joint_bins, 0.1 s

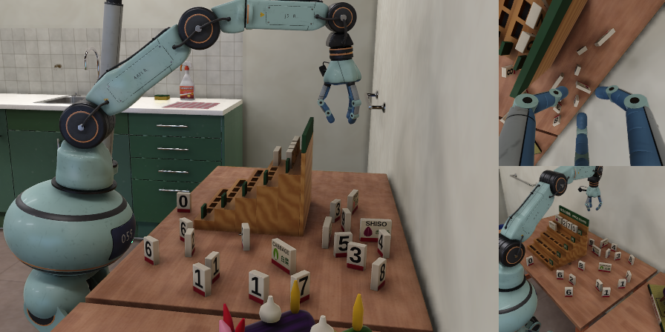R joints -12 37 47 1 82 7, 625 142 1135, 9 6 -99, 99 8 10, 48, tips 0 -32 147, 28 16 146, -28 16 147. Torso joints 275. Base. Camera 629 -1240 1333, -18 96 -24, 98 18 0

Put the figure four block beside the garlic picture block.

129 128 128 128 128 127 87 128 128 128 128 128 128 128 128 128 128 133 125 128
